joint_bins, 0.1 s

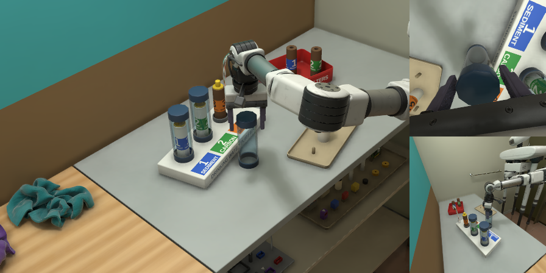R joints -81 107 93 109 75 81 -161, 668 211 983, 2 0 -100, 70 71 1, 74. Torso joints 666. Base. Camera -278 1194 1949, 61 -53 -59, -70 -71 -8

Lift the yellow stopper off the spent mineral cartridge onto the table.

128 133 122 124 121 133 130 171 128 128 128 128
